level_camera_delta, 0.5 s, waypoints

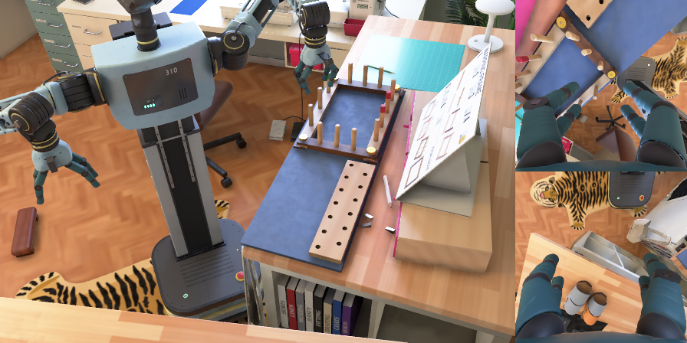R -533 831 872, 0 100 0, 94 0 34, 112, tips 19 -66 131, 19 66 131, -19 66 131, -19 -66 131. L 98 875 1293, 1 100 -1, -92 0 -38, 59, tips 18 37 131, 19 -37 131, -19 -38 131, -19 38 131. Base. Camera 2049, -6 69 73, 100 9 0

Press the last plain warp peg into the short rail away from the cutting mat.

done
